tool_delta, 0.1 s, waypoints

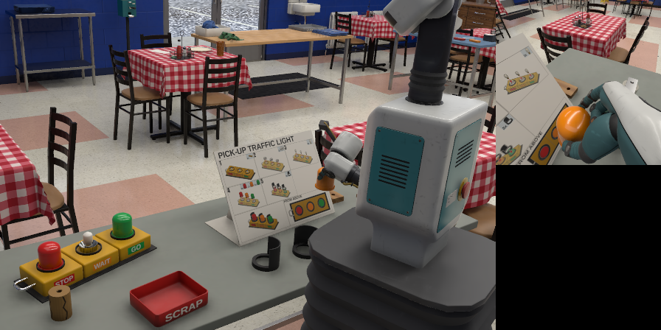R 281 661 1622, -42 82 39, 69 0 73, 33, tips 15 14 124, 15 80 125, 6 45 63, -10 43 56, -22 42 51. Base. Camera 854, 2 37 93, 100 -4 0

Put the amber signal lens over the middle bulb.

R502494500499499499485t501518497i502483497m500500500r500500500l501499501 B508547514
